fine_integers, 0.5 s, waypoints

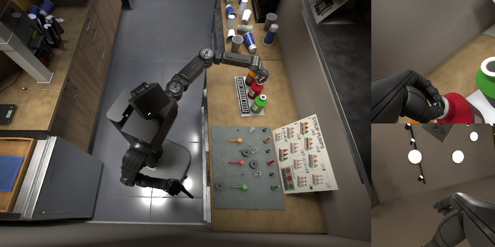R 353 -244 372, 80 -18 57, -57 3 82, 81, tips 13 -10 103, 18 89 104, 3 90 105, -11 90 102, -24 88 86. L 506 642 183, 0 0 -100, -86 -51 0, 8, tips 13 -27 105, 20 -46 105, 5 -50 106, -8 -36 47, -18 -35 43. Base. Camera 396 -308 1275, -19 37 -91, 91 42 -1
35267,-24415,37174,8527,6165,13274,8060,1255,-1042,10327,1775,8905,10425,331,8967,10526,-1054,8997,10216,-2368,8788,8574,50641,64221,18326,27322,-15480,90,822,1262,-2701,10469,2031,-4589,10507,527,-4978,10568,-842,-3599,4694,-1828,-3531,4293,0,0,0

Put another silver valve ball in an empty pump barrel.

35265,-24403,37177,8535,6162,13276,8060,1252,-1034,10330,1776,8898,10428,330,8961,10529,-1056,8989,10218,-2368,8783,8577,50670,64273,18493,27319,-15481,90,1359,1292,-2386,10497,2028,-4895,10547,534,-5295,10622,-884,-3542,4727,-1773,-3455,4283,-1,0,0
